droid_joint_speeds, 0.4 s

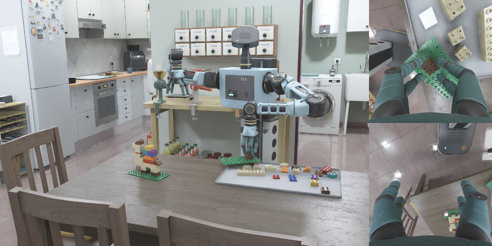R joints 101 88 -65 133 117 -116 -39, 292 -319 334, 0 0 -100, 0 100 0, 112, tips 19 -66 131, 19 66 131, -19 66 131, -19 -66 131. L joints 47 66 -67 134 -113 90 76, 334 214 75, 0 0 -100, 98 20 0, 26, tips 19 21 131, 19 -21 131, -19 -22 132, -19 21 131. Torso joints 654. Camera 1879 1183 609, -72 -66 -21, -67 74 -2

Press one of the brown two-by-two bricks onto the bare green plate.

[0.00, 0.00, 0.00, 0.00, 0.00, 0.00, 0.00, 0.00, 0.000, 0.000, 0.000, 0.000, 0.000, 0.000, 0.000, 0.000, 0.000, 0.000, 0.000, 0.000, 0.01, -0.02, -0.01, -0.01, -0.01, 0.02, -0.07, 0.77, 0.000, 0.000, 0.000, 0.000, 0.000, 0.000, 0.000, 0.000, 0.000, 0.000, 0.000, 0.000, 0.000]
